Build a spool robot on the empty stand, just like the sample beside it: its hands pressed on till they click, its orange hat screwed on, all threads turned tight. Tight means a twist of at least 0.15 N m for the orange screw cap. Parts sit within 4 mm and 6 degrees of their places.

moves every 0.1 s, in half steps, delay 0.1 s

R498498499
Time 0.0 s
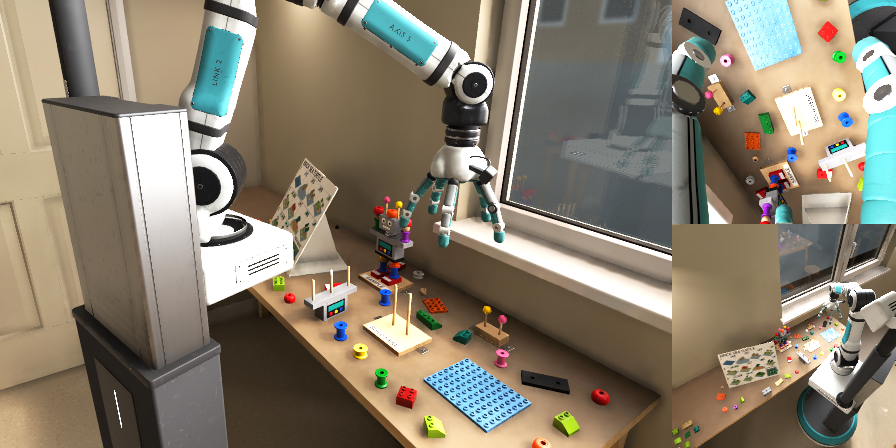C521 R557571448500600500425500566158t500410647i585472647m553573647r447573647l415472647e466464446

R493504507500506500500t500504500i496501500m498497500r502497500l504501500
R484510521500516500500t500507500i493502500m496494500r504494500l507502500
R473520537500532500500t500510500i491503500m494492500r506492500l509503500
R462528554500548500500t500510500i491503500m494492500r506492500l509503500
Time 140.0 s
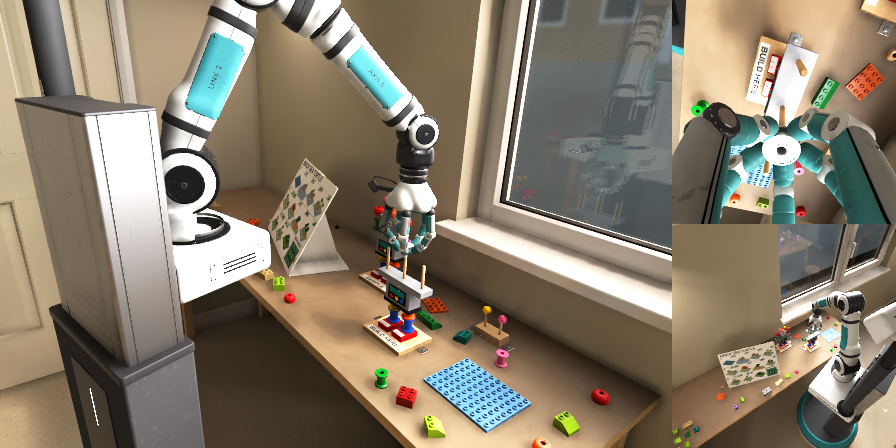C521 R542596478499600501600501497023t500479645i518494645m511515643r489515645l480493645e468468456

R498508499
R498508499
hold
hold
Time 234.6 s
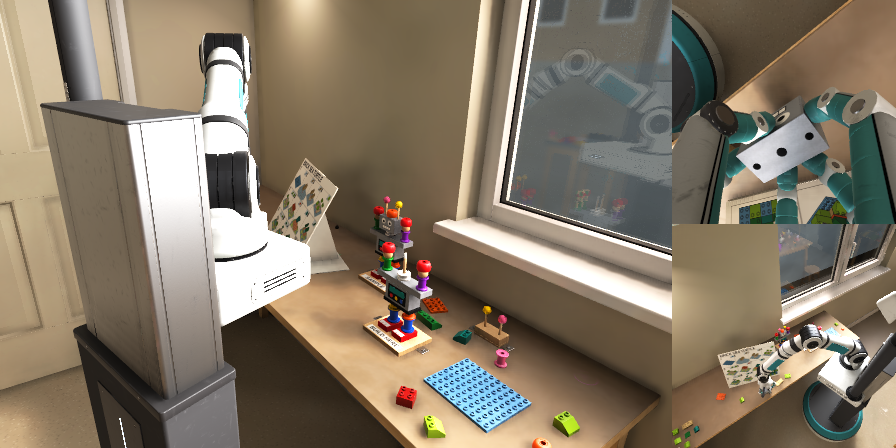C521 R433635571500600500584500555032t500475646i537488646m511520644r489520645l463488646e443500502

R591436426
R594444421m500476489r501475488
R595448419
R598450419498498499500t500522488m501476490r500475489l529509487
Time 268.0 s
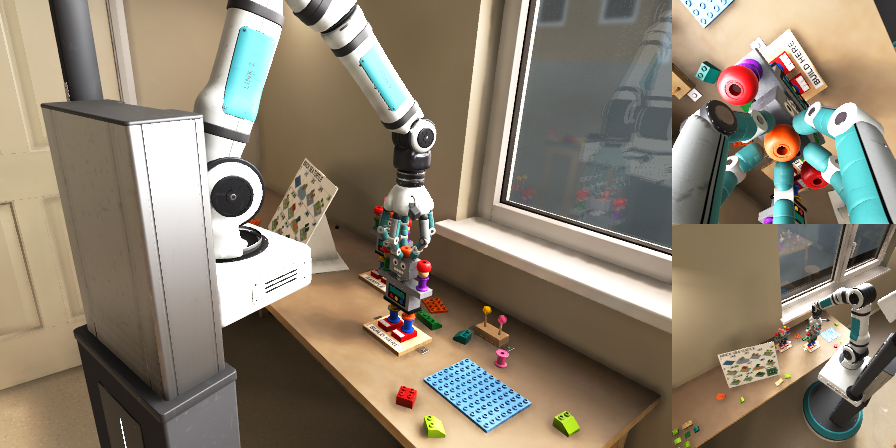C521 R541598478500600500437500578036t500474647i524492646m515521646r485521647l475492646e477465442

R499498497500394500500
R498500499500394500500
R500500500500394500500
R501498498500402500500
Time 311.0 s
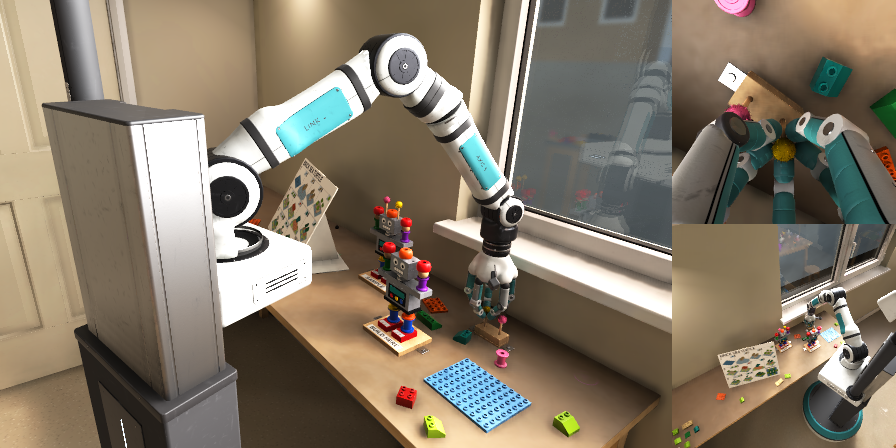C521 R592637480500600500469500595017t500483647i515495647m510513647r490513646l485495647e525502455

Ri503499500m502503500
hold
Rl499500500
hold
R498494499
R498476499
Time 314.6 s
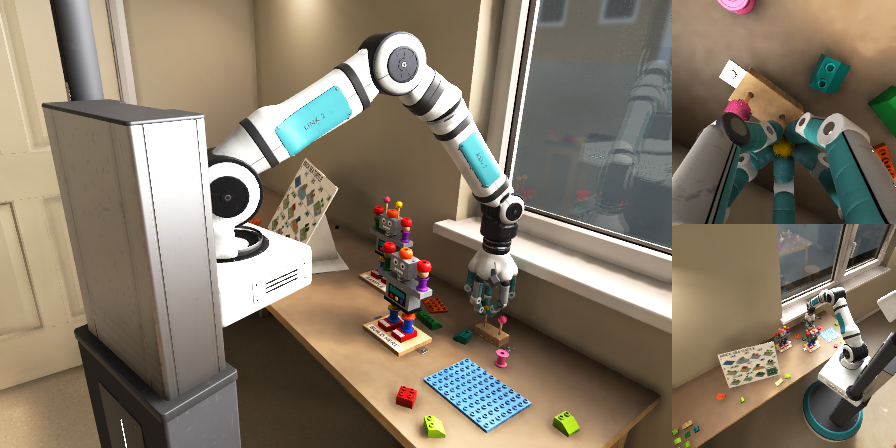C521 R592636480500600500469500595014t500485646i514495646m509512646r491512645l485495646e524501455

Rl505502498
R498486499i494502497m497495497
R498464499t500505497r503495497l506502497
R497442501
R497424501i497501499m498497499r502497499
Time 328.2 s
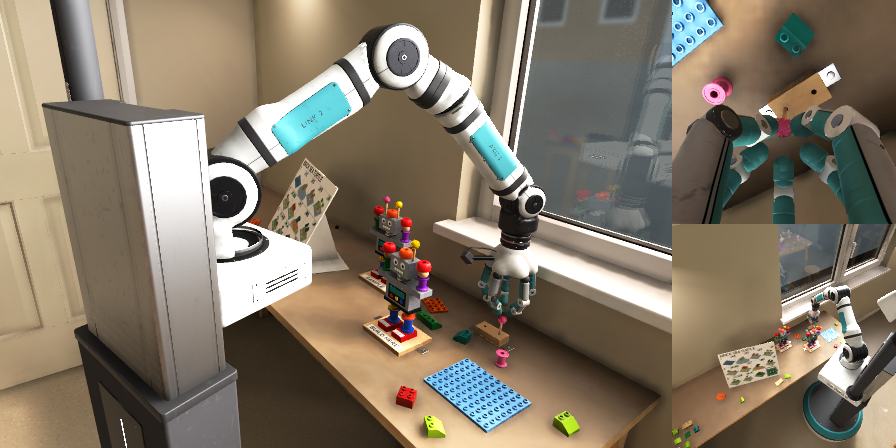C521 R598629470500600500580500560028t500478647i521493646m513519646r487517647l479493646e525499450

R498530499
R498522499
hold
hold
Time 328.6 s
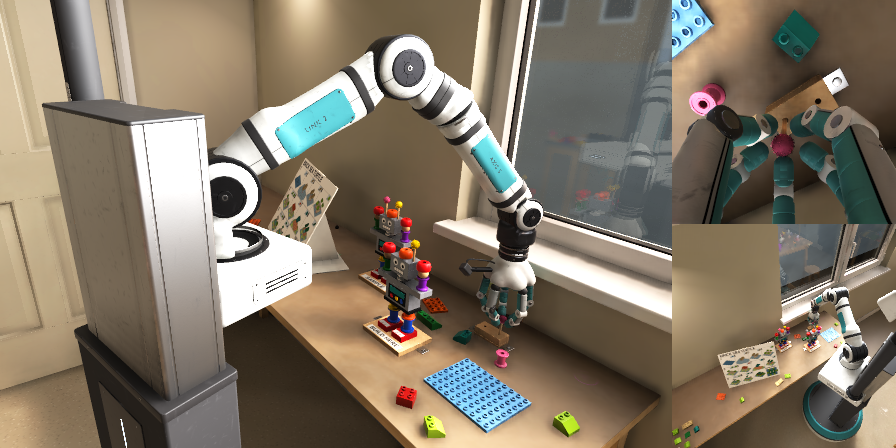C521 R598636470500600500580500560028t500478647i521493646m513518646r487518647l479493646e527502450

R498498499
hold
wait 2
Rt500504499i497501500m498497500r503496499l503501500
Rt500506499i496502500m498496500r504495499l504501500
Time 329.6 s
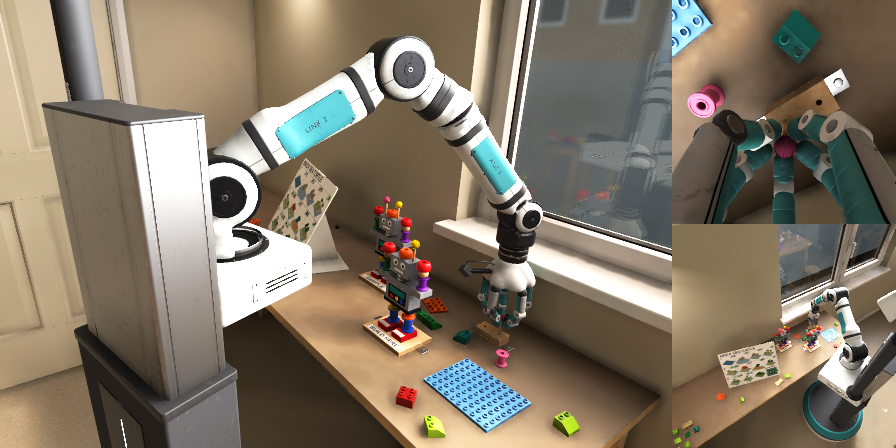C521 R598636470500600500580500560019t500483646i518495647m511515647r490513647l483494646e527503450

Rt500501500i498500499m499499499r501499499l501501499
Rt500502499i496501498m498497498r503496498l503501498
hold
Ri496502498m497497498l504501499
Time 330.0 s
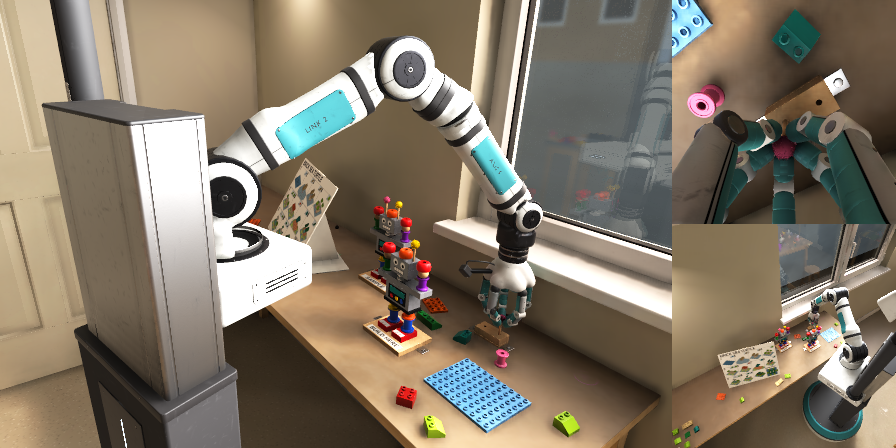C521 R598636470500600500580500560015t500484646i515495646m509513645r491512646l485495645e527503450

hold
Rt500502499
Rm498497499
R498496499i496501498
R498494499
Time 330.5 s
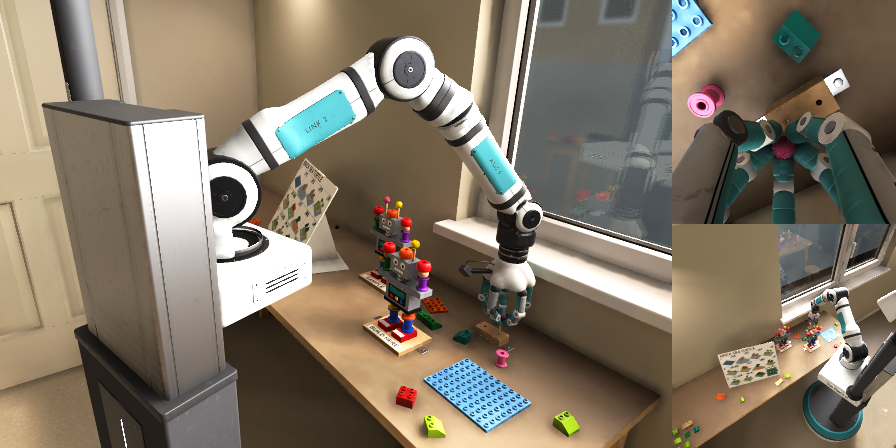C521 R598636470500600500580500560015t500484646i515495645m509512645r491511646l486495646e527503450

R498490499
R498484499
R497478501
R497472501
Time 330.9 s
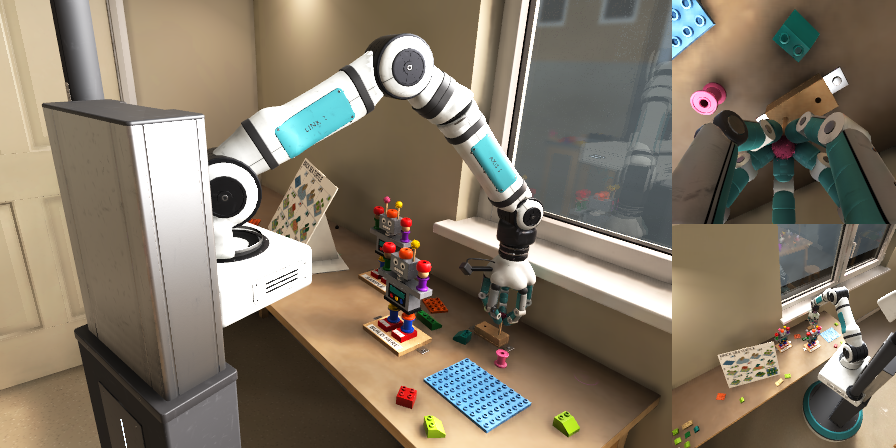C521 R598634470500600500580500560014t500484646i515495645m509512646r491511646l485495646e527502450

R498454499i496501499l503501498
R498430499
R498414499
R498410499
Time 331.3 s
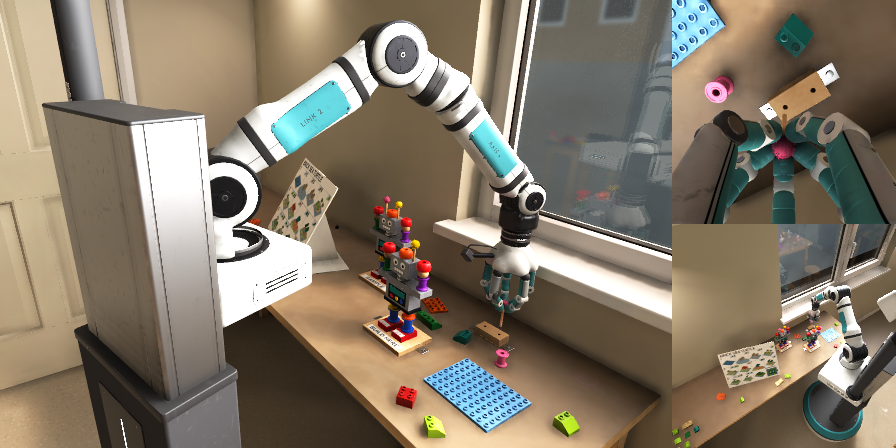C521 R598625470500600500580500560014t500484646i515495646m509512646r491511646l486495645e523496449

R484410509500504500500
R460410524500510500500
R433416539500514500500
R411428551500516500500
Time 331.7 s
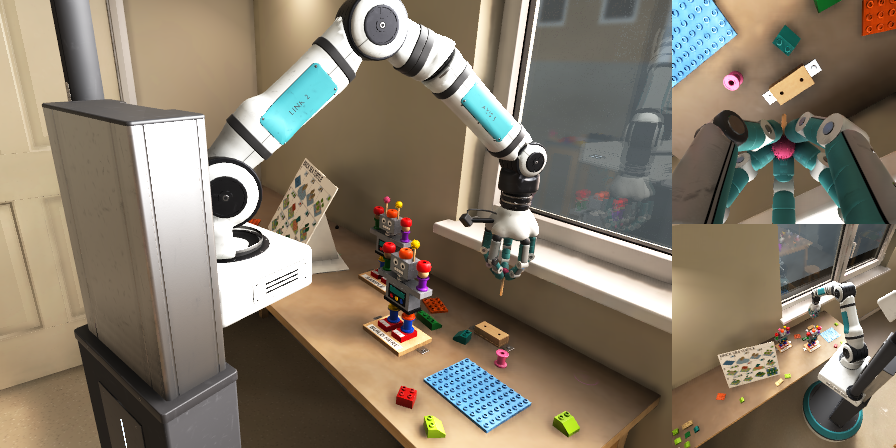C521 R594605473500600500582500557014t500484646i515495646m509512646r491511646l485495645e513485448

R397440553502518501500
R389444546501520503500
R386446530499522502500
R381448512499522502500
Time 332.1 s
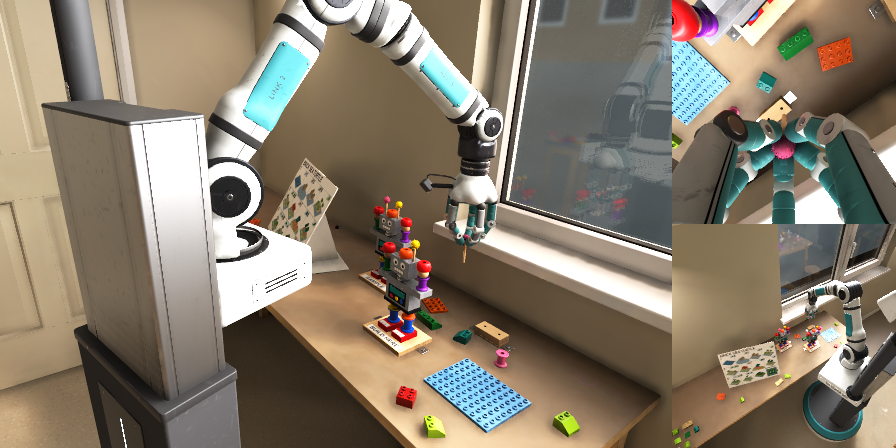C521 R573591484500600500589500545014t500484646i515495646m509512646r491511646l486495645e495473448

R381450497502518501500
R385456488502516501500
R405474484501514503500
R436498488
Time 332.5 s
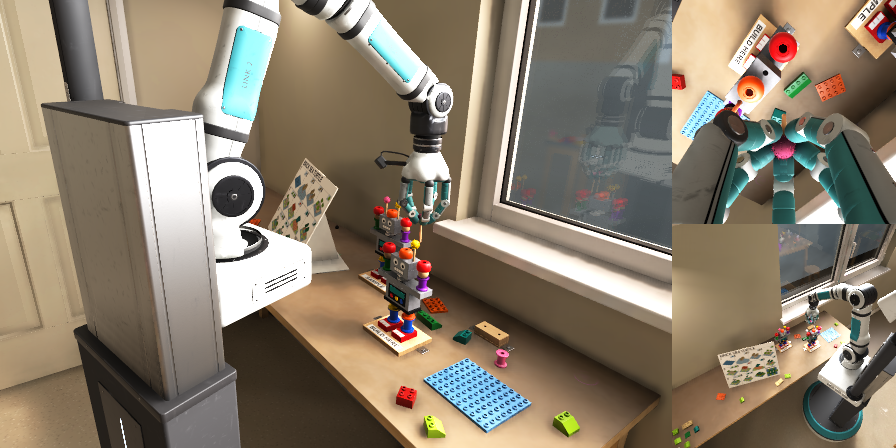C521 R547580484501600500595499531014t500484646i515495646m509512646r491511646l486495645e472464440

R467510492499504502500
R488508497
hold
hold
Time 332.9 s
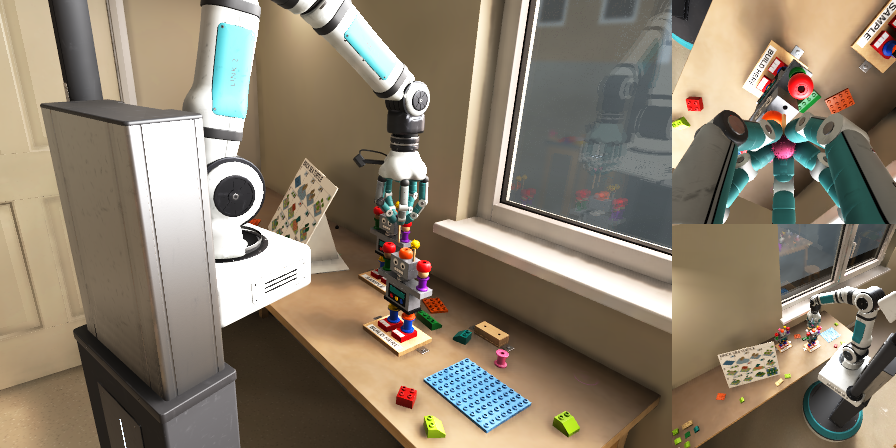C521 R538581483501600500596500527014t500484646i515495646m509512646r491511646l486495645e466462437

hold
Ri495502497
hold
R501500496
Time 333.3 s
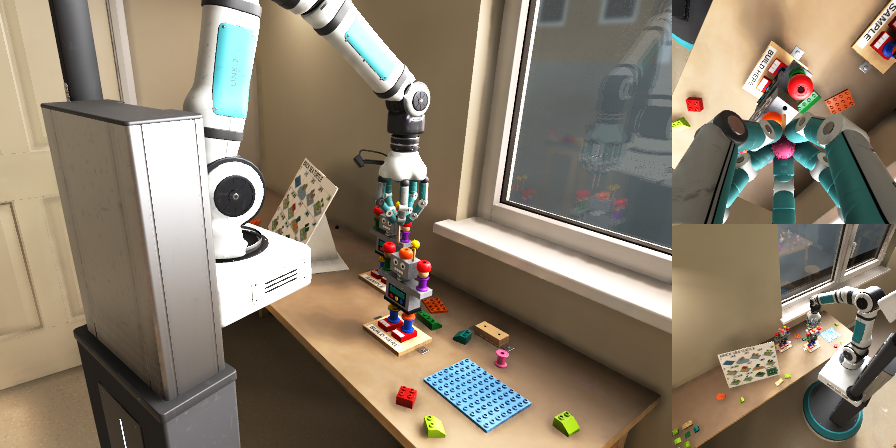C521 R538581483500600499596500527014t500484646i515495646m509512646r491511646l485495645e466462437

hold
hold
hold
R501504498
R503510499
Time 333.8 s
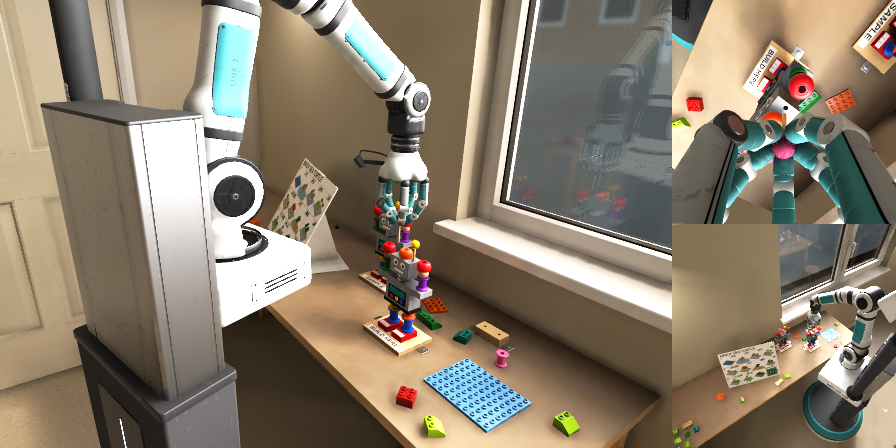C521 R538581483500600500596500527014t500484646i515495646m509512646r491511646l485495645e466462437

R504518501
R503520499
R501518498
R501514498
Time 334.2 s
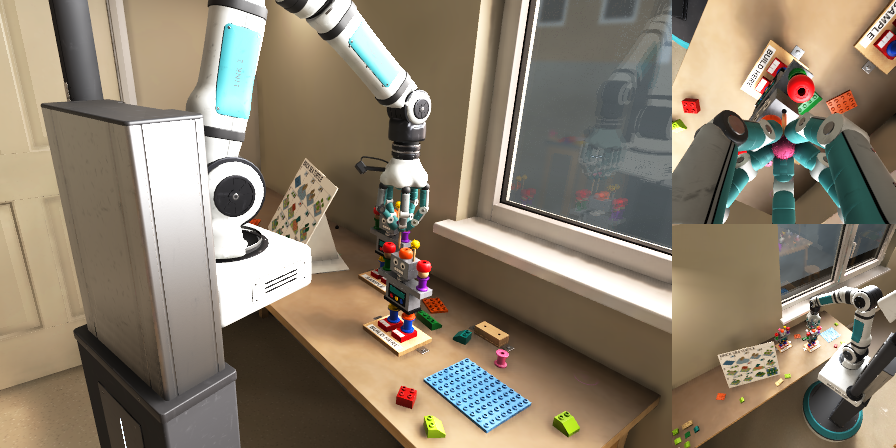C521 R539585483500600499596500527014t500484646i515495646m509512646r491511646l485495645e469463439

R499512497
R499510497
R501508498
R501506498
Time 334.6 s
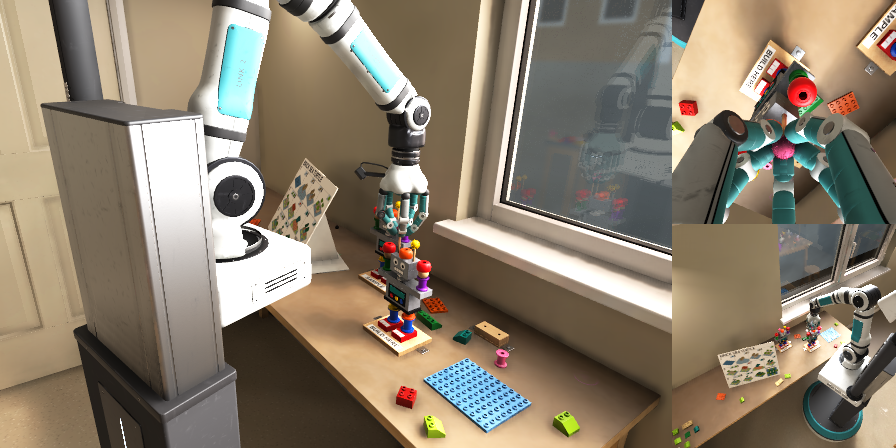C521 R539588483500600499596500527014t500484646i515495646m509512646r491511646l485495645e471463440

hold
hold
hold
R498504499
R498510499
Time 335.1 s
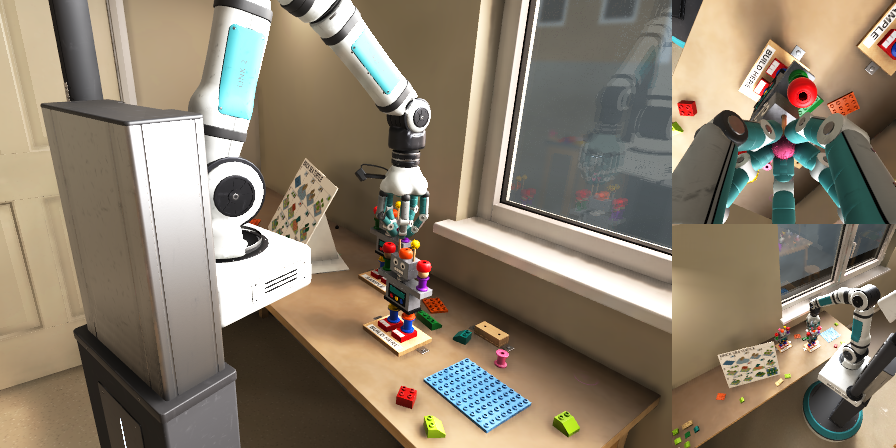C521 R539589483500600500596500527014t500484646i515495646m509512646r491511646l485495645e471463440

R499510497
R501508498498500499500
R500506500497500498500
R498504503495500497500
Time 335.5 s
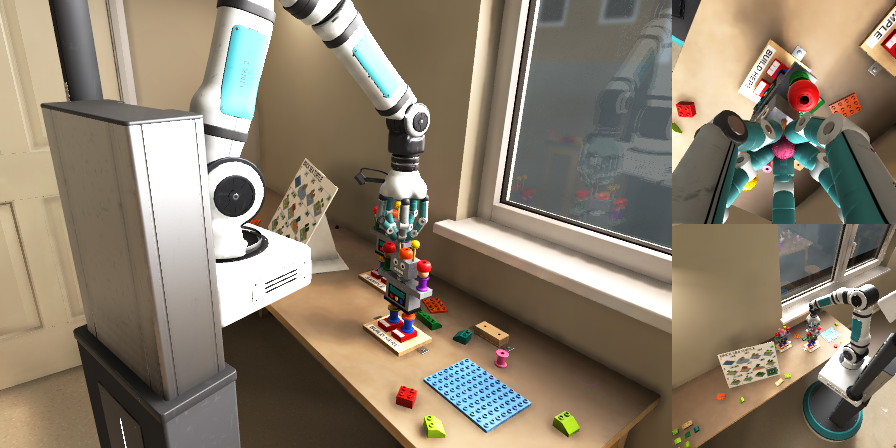C521 R539591483501600498596500527014t500484646i515495646m509512646r491511646l485495645e472464441

R496502502493500496500
R497500501493500496500
hold
hold
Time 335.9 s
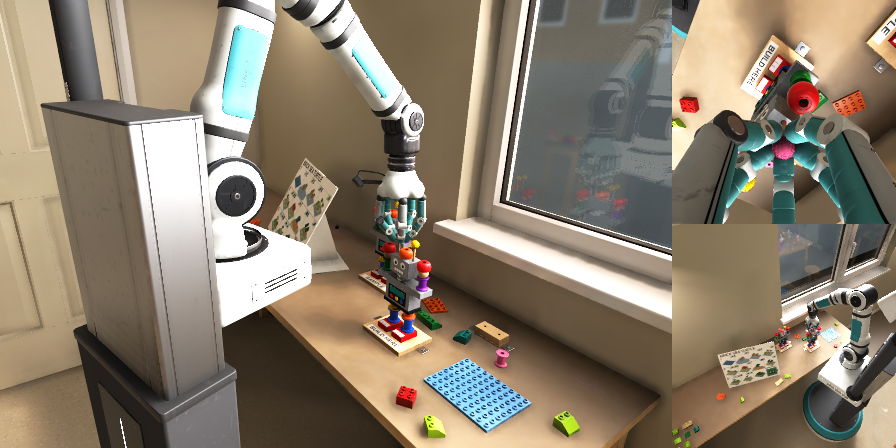C521 R538592484504600494596498527014t500484646i515495646m509512646r491511646l485495645e473464442

hold
R499500497t500501500i498500499m499499499r501498499l502501499
R498502499t500499500i499500500m500499500r500499500l501500500
Ri501500500m501501500r499501500l499500500
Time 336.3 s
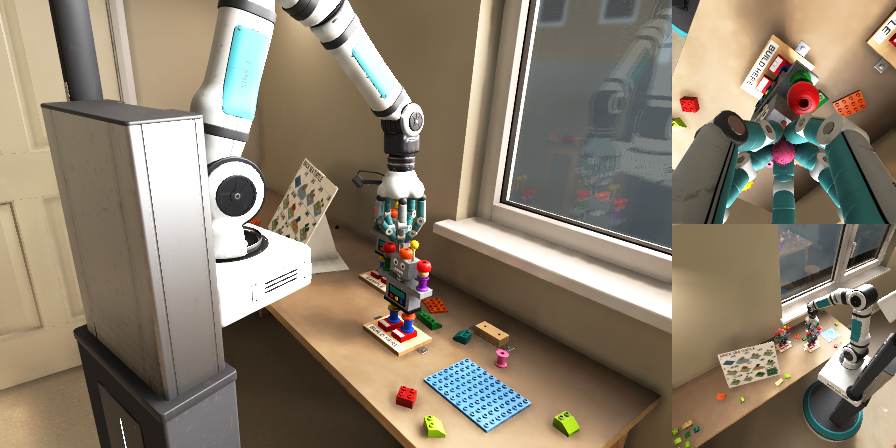C521 R538592484503600494596498527013t500484646i513495645m508511645r492510645l486496645e473464442

Rt500495501i506498501m504505501r496506501l494498501
Rt500492501i510497501m506508501r494509501l490497501
Rm505508501r495508501
hold
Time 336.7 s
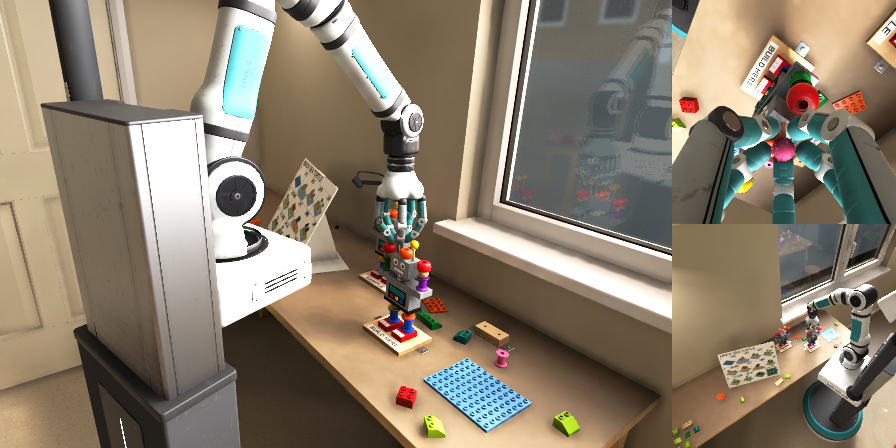C521 R538592484503600494596498527026t500478647i520493646m512516646r488516646l480494646e473464442

hold
R499478497500498500500t500499500i502500500m501501500r499502500
R499456494500492500500t500495500i504499500m503504500r497504500l496499500
R494444487502470501500t500492500i507498500m505506500r495507500l493498500
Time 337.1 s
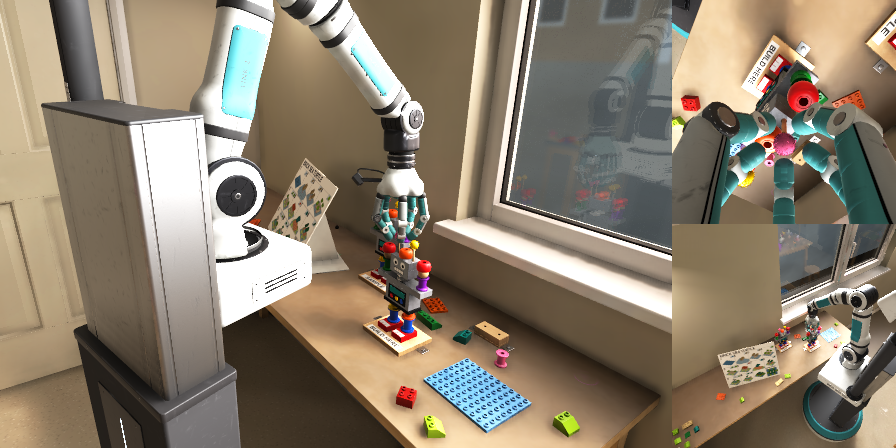C521 R538589484504600494596498529034t500475647i524492646m515520646r486520647l476492646e472464442

R487440477502448504500t500490500i510497500m506508500r494508500l490497500
R481442468503432507500t500489500i511496500m507509500r493509500l489496500
R475448462503424507500t500489500i512496500m507510500r493510500l488496500
R473454458503424507500t500489500i512496500m507510500r493510500l488496500
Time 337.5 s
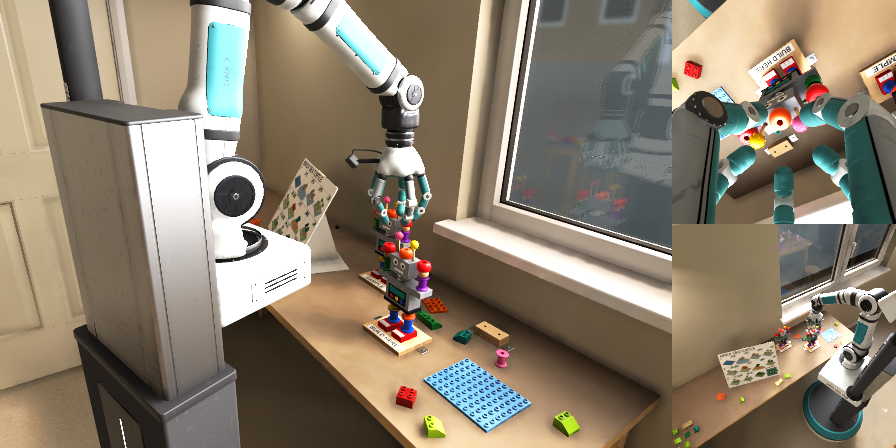C521 R536578480503600497581500559053t500465647i532489646m520528646r480528647l468490646e462462434

R474458456502430504500t500489500i512496500m507510500r493510500l488496500
R478466461503446502500t500489500i511496500m507510500r493510500l489496500
R483474472502464501500t500489500i511497500m507510500r493510500l489496500
R491486484499482502500t500489500i511497500m507510500r493510500l489496500
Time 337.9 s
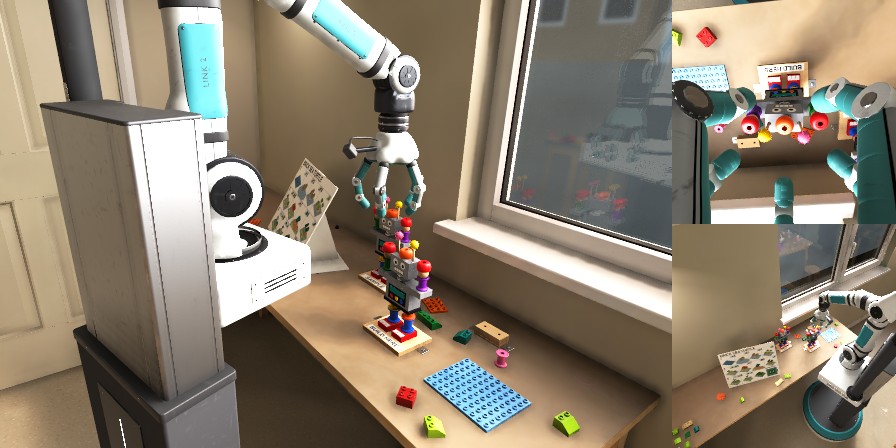C521 R530569471501600500542499591081t500451647i546485646m528539646r472539647l454485646e450461427

Rt500489500i511497500m507509500r493509500l489497500
Rt500493500
hold
Rm501501500r499501500
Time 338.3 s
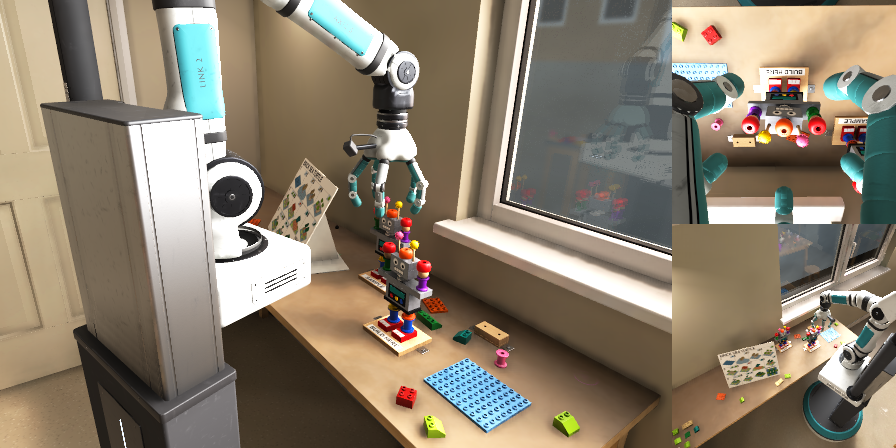C521 R529567469500600500534500594109t500438647i559481646m537550647r463550647l441481646e447462426

hold
R503502499500502500500t500502500i498500500m499498500r501499500l502500500
R516512501500508500500t500505500i494502500m497496500r503496500l506502500
R534526503500516500500t500508500i491503500m495493500r505493500l509503500
R553540504500530500500t500510500i490503500m493491500r506491500l511503500
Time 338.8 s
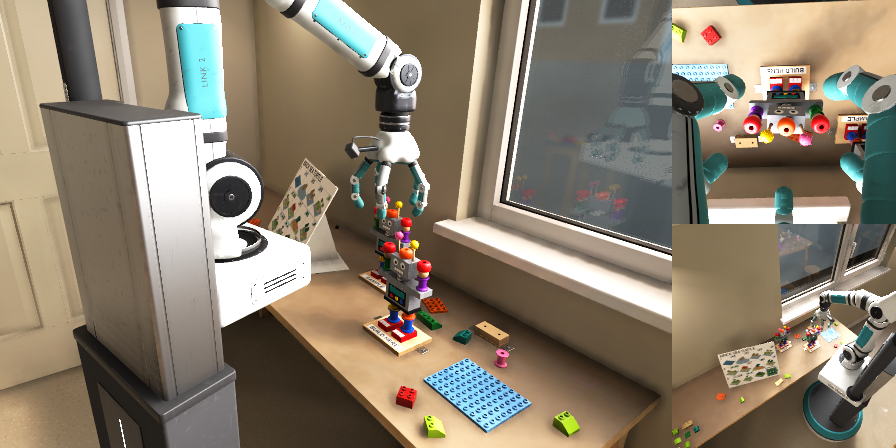C521 R531569469500600500538500592104t500440647i557482646m536548646r464549647l443482646e449461427

R563550506500540500500t500511500i489503500m493491500r507491500l511503500
R557546505500534500500t500512500i489504500m493490500r507490500l511504500
R541532503501522498500t500512500i489504500m493490500r507490500l511504500
R521514502501510498500t500511500i489504500m493490500r507490500l511504500
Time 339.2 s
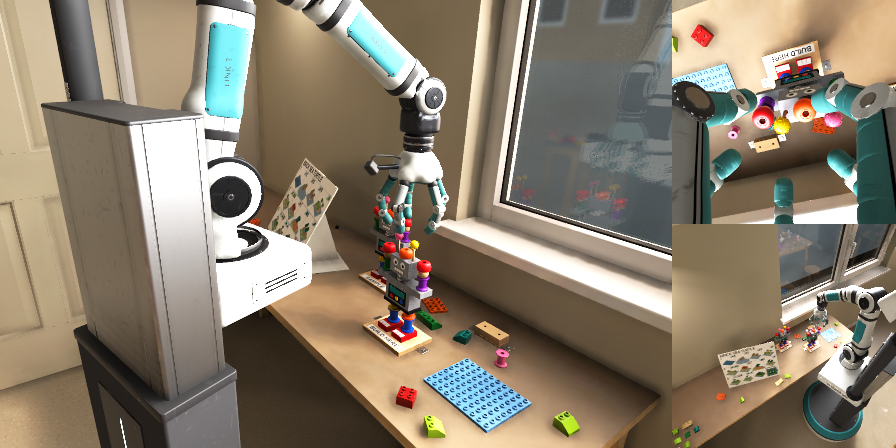C521 R543579471499600500560501580077t500454647i544486647m528538647r472538647l456486646e464462434

Rt500511500i489504500m493491500r507490500l511503500
R499498497t500511500i489503500m493491500r507490500l511503500
Rt500506500i490503500m496495500r504495500l509503500
Rt500506500i495501500m497496500r504496500l504502500
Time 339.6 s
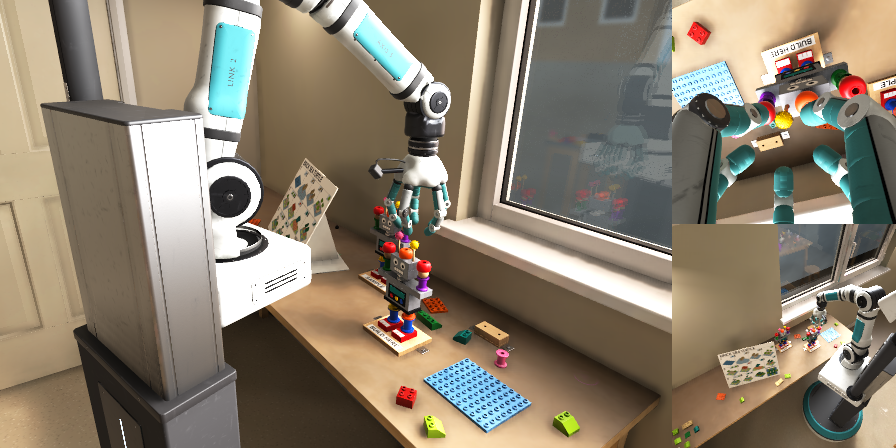C521 R545580471500600500562500579050t500468647i532490647m520527647r480527647l469490646e468462435

Rt500502499i499500499r502498499
Rt500505498i496502498m496495498r504494498l505501498
Rt500501500i498501500m498498500r501498500l502500500
Rt500503500i497501500m498497499r502497499l503501499
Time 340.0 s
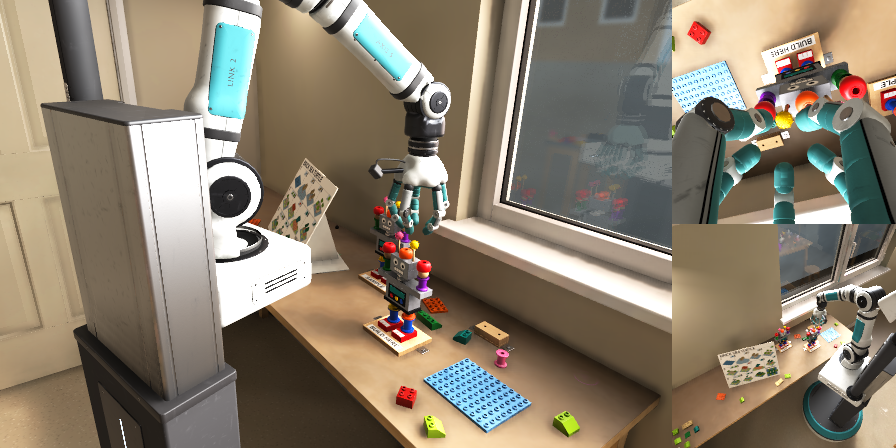C521 R545580471500600500562500579042t500472646i528491646m517524646r483524646l472491646e467462435

Rt500503499i497501499m498497499r502497499l503501499
Rt500501500i500499500m500499500r500499500l500500501
Rt500498501i501499501m501501501r499502501l499500501
Rt500497501
R500502500
R500512500
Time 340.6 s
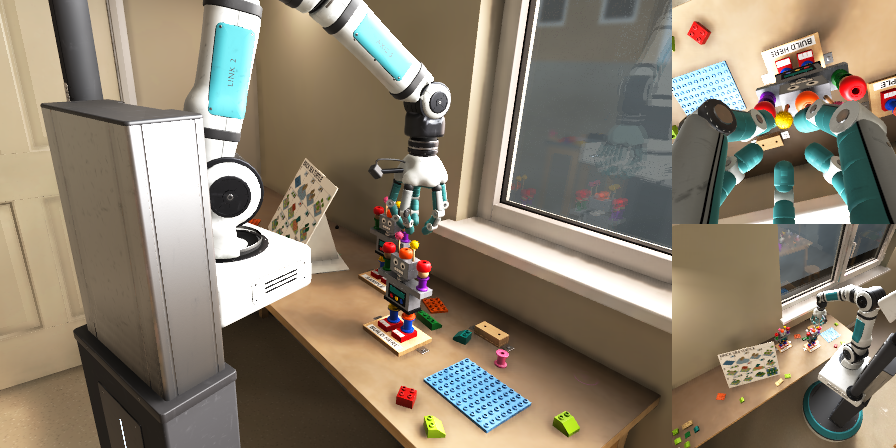C521 R545580471500600500562500579039t500473647i526491647m516522646r484522646l474492646e467462435

R502522501
R503530499
R503534499
R501530498
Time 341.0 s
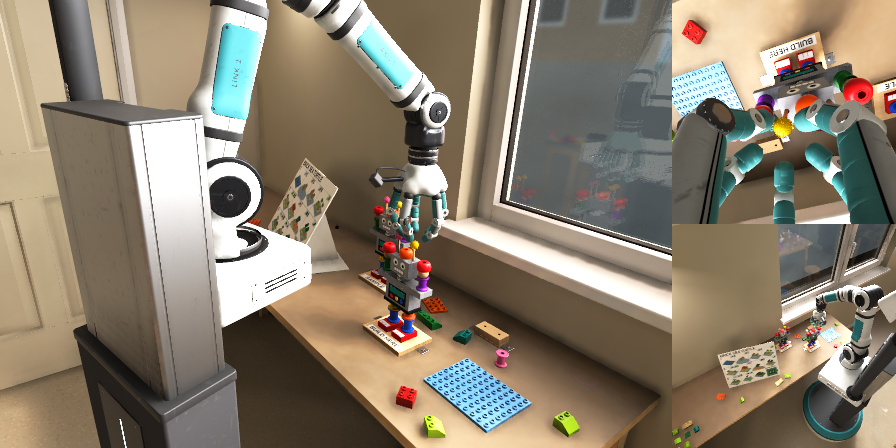C521 R545586471500600500562500579040t500472647i526491647m516522647r484523646l474492646e470463437

R500522500
R498514499
R498506499
R501502498
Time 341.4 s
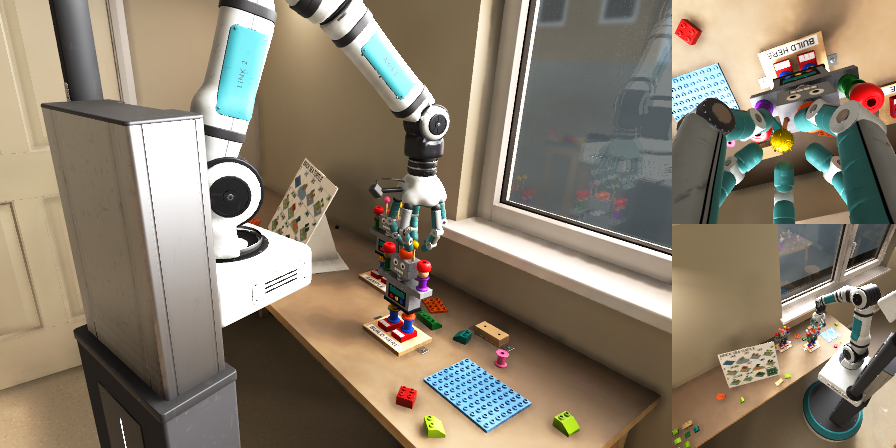C521 R546590472500600500562500579040t500472647i526491647m516522647r484523646l474492646e474464438

hold
hold
R498498499
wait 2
Rt500503500i497502500m498497500r502497500l503501500
Rt500505500i495502500m497496500r503496500l504501500
Rt500505500i495502500m497496500l504501500
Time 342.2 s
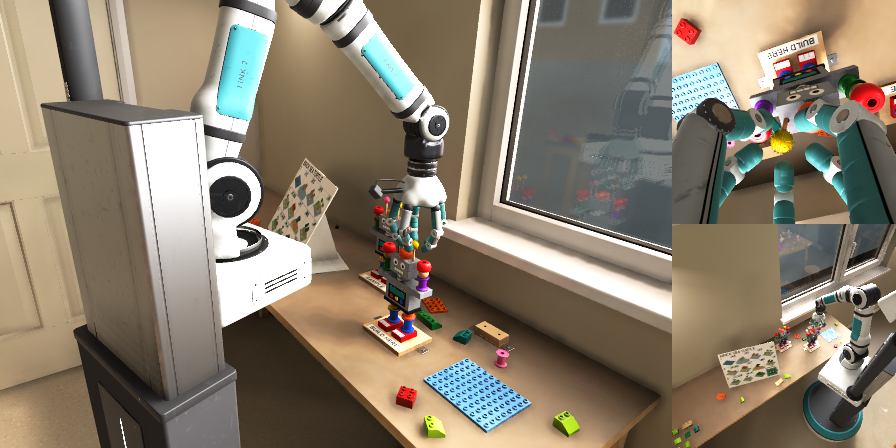C521 R546591472500600500562500579039t500472647i526491647m516522647r484522647l474492646e474464438

Rt500505500i495502500m497496500r503496500l504501500
Rt500505500i495502500m497496500r503496500l504501500
Rr503496500l504501500
Rt500503499i495502498m497496498r503496498l505502498
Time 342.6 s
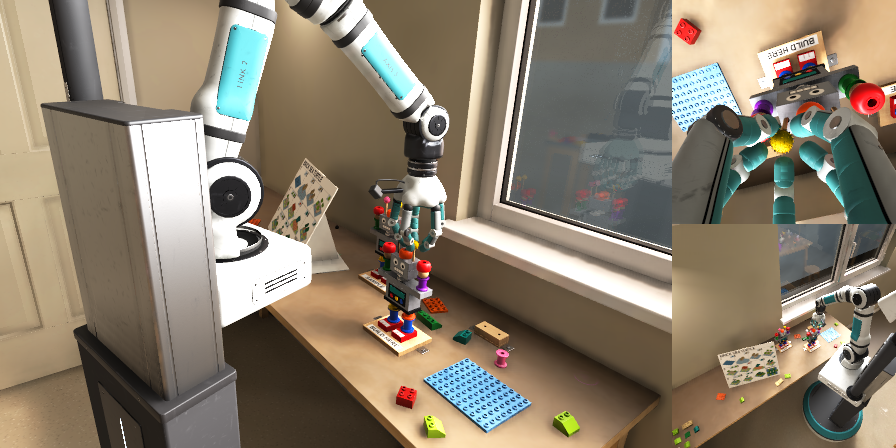C521 R546591472500600500562500579027t500479647i520494647m513517647r487518647l479493647e474464438

Rt500501500i499500500m499499500r501499500l501500500
Rl501500500
Rl500500501
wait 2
Rt500497500i503499500m502503500r498502500l497499500
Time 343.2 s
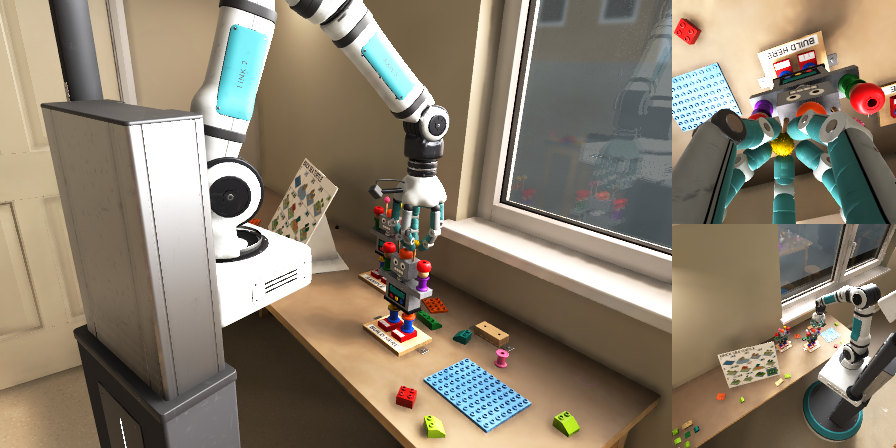C521 R546591472500600500562500579021t500481647i518494647m511515647r489515647l482494646e474464438

R499500497t500494500i506498500m504505500r496505500l494498500
hold
hold
hold
hold
